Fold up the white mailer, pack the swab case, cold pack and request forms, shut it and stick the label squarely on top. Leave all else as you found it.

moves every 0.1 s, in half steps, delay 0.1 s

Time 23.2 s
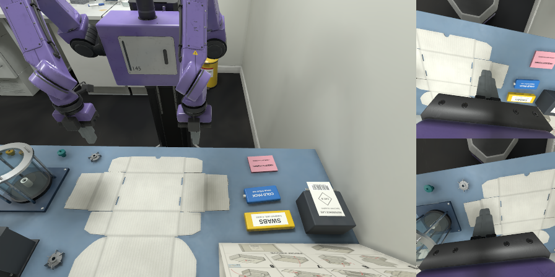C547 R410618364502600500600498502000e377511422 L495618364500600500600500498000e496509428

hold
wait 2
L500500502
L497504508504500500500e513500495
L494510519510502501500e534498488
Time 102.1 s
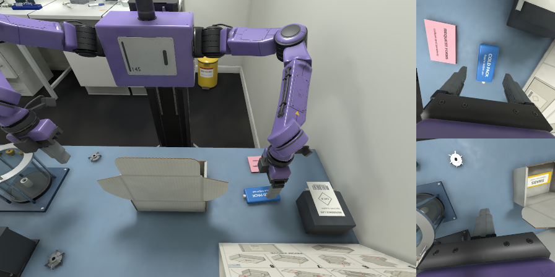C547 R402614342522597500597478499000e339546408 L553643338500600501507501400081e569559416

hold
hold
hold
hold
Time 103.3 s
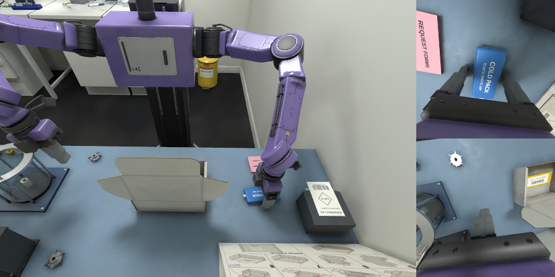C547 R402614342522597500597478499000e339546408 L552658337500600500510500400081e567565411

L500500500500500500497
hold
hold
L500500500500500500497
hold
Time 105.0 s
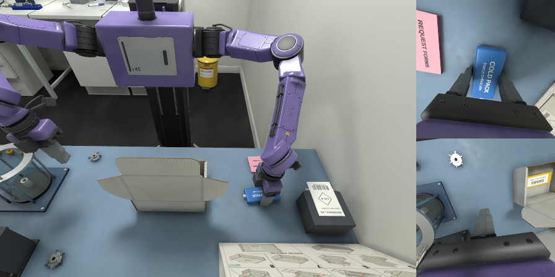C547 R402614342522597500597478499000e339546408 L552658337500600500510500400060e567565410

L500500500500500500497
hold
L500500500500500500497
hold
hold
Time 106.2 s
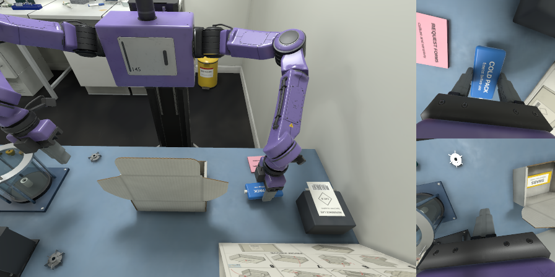C547 R402614341522597500597478499000e339546408 L552648337500600500510500400055e568561414

L482370536500504500500e520464551
L460392552e520470551
L433420558502504500500e513476540
L400458546502506500500
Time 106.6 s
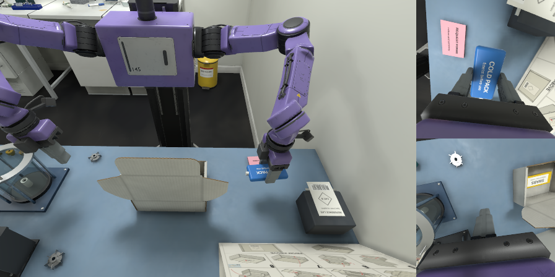C547 R402614342522597500597478499000e339546408 L549626342500600499509499400055e572555422

L378488528
L364508506502506500500
L362518495e449470437
L362522491500506500500e440474430
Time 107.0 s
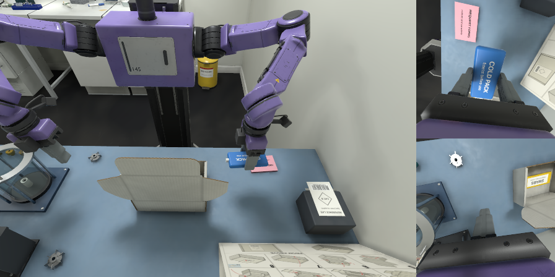C547 R402614342522597500597478499000e339546408 L532622348500600500506500400055e569551421

L360524491e434480428
L360524491500506500500e426482427
L360524489
L360524489500506502500
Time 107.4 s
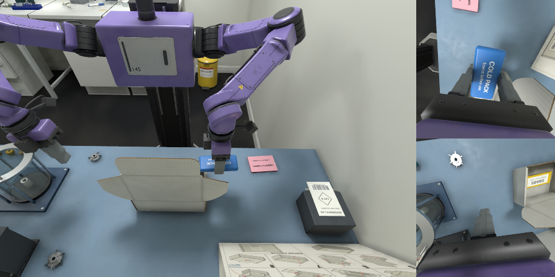C547 R402614342522597500597478499000e339546408 L510626346501600500503500400055e559546409

L360524489
L360524491500504502500e405502438
L368522490500504502500e406508444
L404516494e432510462
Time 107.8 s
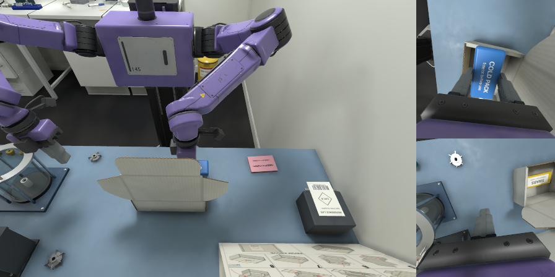C547 R402614342522597500597478499000e339546408 L487630344501600500501500400055e544545398

L446508496
hold
hold
hold
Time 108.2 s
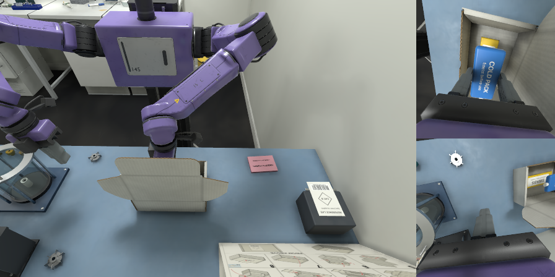C547 R401614342522597500597478499000e339546408 L475632343500600501499501400055e535546393

hold
L498532500
L500564500
L502594500
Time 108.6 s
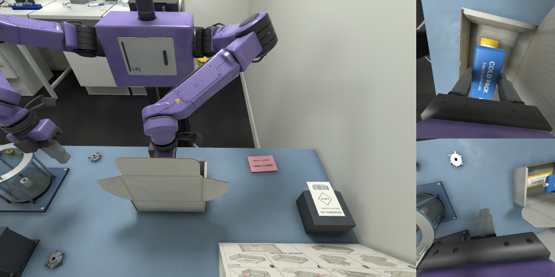C547 R402614342522597500597478499000e339546408 L475632343500600500499500400055e535546393

L502598498e491550477
L500582500
L500558502498500500500
L500532502
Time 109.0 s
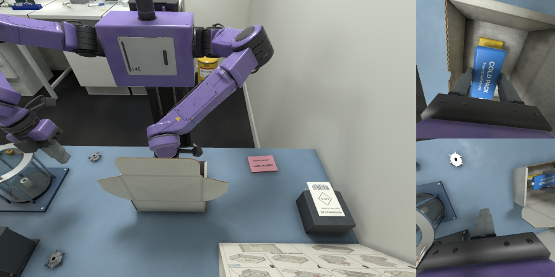C547 R402614342522597500597478499000e339546408 L475648343500600501499501400055e533554389

L500514500498500500514
hold
hold
hold
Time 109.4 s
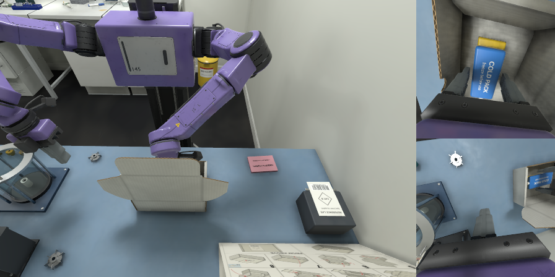C547 R402614342522597500597478499000e339546408 L475652343500600500499500400069e533555388

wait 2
L500454502
L504412502500500500506
L515378506e530440534
L535380512500498500506e545446542
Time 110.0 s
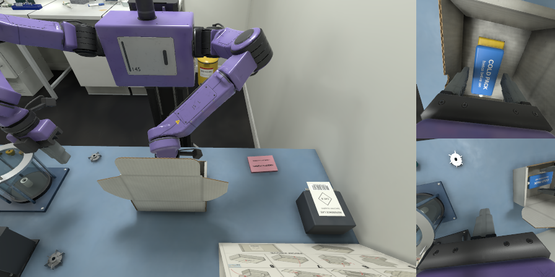C547 R402614341522597500597478499000e339546408 L475647343500600500499500400075e533552390

L568414522e568462551
L599454532502496500506e588480559
L622490539e599498564
L630508542502496500506e602510571
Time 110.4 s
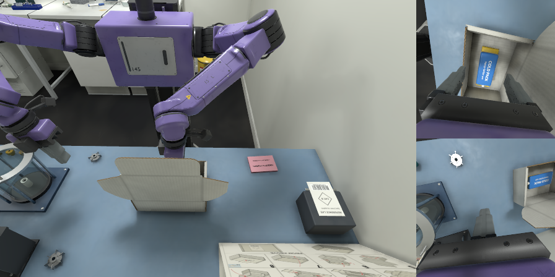C547 R401614342523597500597477499000e339546408 L484631346500600499500499400087e543545397

L632514544e600520574
L632516544500496498500e597526582
L632516544e590536585
L634518544500496498500
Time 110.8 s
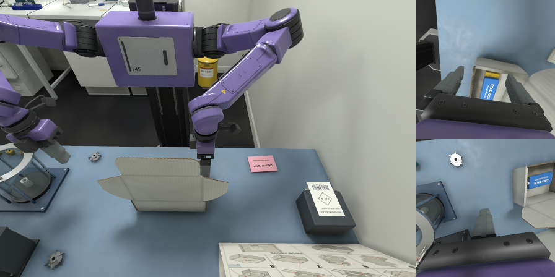C547 R402614342522597500597478499000e339546408 L505632353500600500502500400093e560547409

L634518544
L634518542502496498500
L632518542502496498500
L632518542
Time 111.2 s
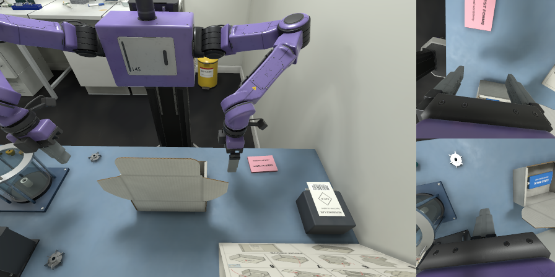C547 R402614342522597500597478499000e339546408 L526635360500600499504499400093e573555425

L632520544500496498500
L630526544500496498500
L612550538
L591572531
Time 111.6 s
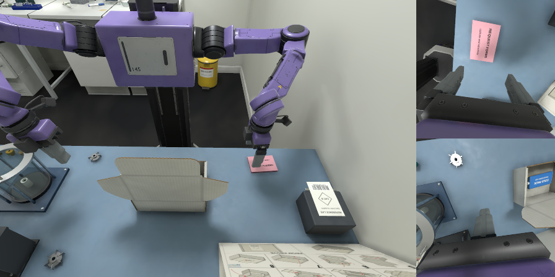C547 R402614342522597500597478499000e339546408 L547637367500600499506499400093e581569443

L556564519502498498500
L529540512
hold
hold
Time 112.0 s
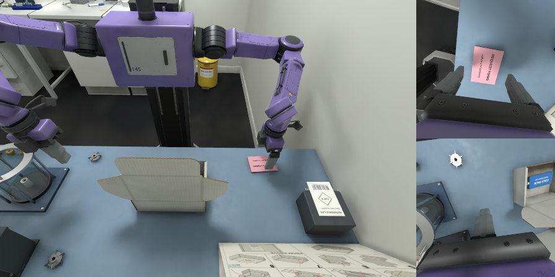C547 R402614342522597500597478499000e339546408 L559647371500600500507500400093e582579450

hold
hold
L500536500
L498568502500498500500
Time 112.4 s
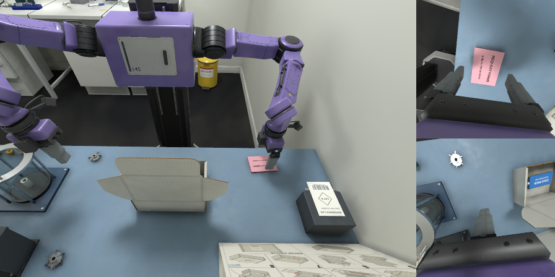C547 R402614342522597500597478499000e339546408 L559647371500600500507500400093e582580450

L500576502
L500554502
L500526500
hold
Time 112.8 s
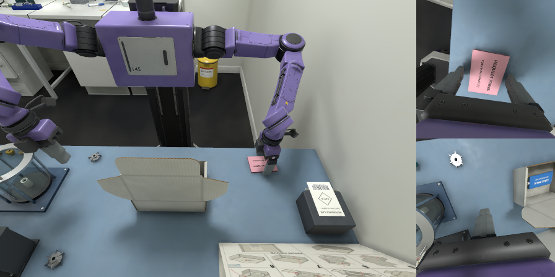C547 R402614342522597500597478499000e339546408 L559657371500600501508501400093e582576447

hold
hold
L500500500500500500497
hold
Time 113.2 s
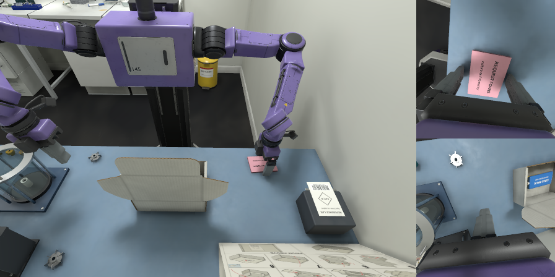C547 R402614342522597500597478499000e339546408 L559659371500600500508500400093e582576447

L500500500500500500497
hold
L500500500500500500497
hold
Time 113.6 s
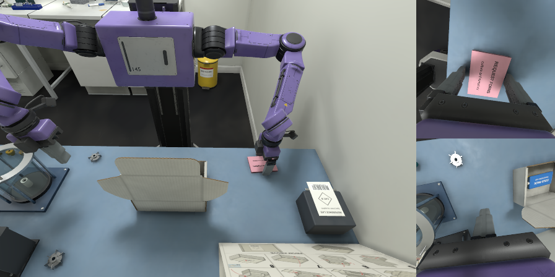C547 R402614342522597500597478499000e339546408 L559659371500600500508500400088e582576447

L500498500500500500497
hold
L500498500498500500497
hold
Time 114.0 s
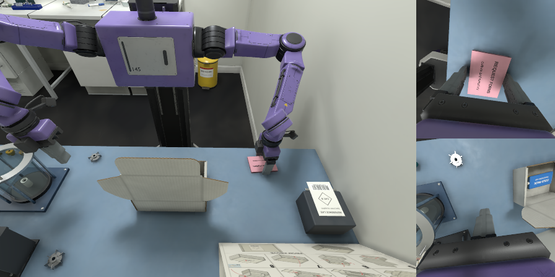C547 R402614342522597500597478499000e339546408 L559659371500600500508500400082e582576447

L500500500500500500497
hold
L500500500500500500497
hold
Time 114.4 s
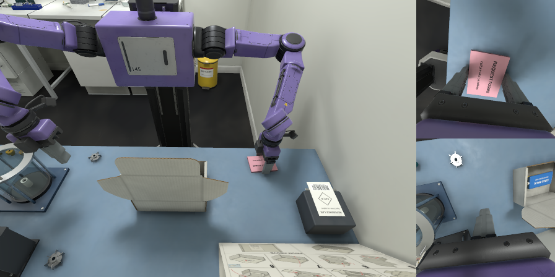C547 R402614342522597500597478499000e339546408 L559658371500600500508500400076e582576447

L500500500500500500497
hold
hold
hold
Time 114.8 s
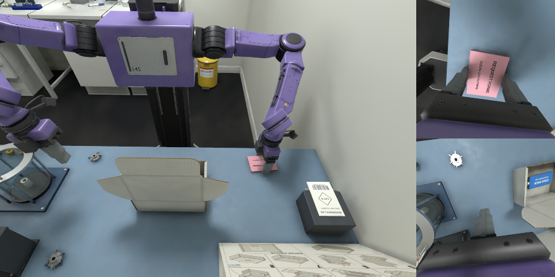C547 R402614342522597500597478499000e339546408 L559658371500600500508500400073e582576447

L498456500
L498412500
L494374499
L486366498500502500500
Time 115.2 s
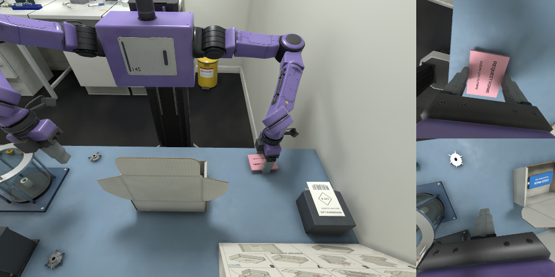C547 R402614341522597500597478499000e339546408 L559653371500600500508500400073e582578449

L461378489
L432398478500504500500
L403432468
L384464462502504500500e478392413
